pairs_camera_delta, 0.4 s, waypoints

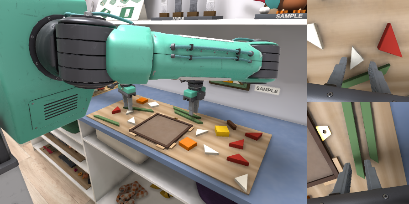R 197 47 928, 2 91 41, 75 -28 59, 25. L -137 23 1022, 2 91 41, -59 -32 75, 41. Base. Camera 484, -2 -91 -41

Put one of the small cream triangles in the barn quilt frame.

R: position x=+0 y=+0 z=+0 | L: position x=+2 y=+24 z=+10 rotation rx=-0.1 ry=-3.4 rz=-1.4 | base forward=+0 left=+0 turn_left=+0.0
